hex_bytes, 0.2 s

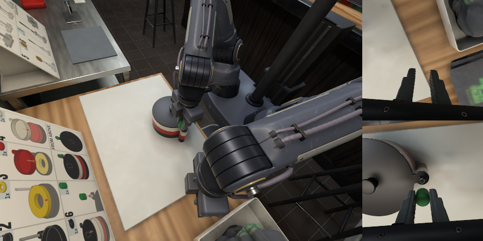R 71 491 333, 0 100 0, 50 0 -86, 21. L 100 430 92, 0 100 0, 5 0 -100, 22. Base. Camera 631, 11 81 57, 99 -13 0

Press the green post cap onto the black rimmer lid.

84B805814800800800FEE7FC802802800800800CC8800800800
